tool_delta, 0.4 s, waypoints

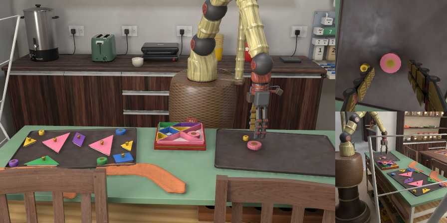R 363 592 1322, 0 100 0, 13 0 -99, 72. Base. Camera 675, 0 36 93, 100 0 0

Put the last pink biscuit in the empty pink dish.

R501499540500500500500 B500500500
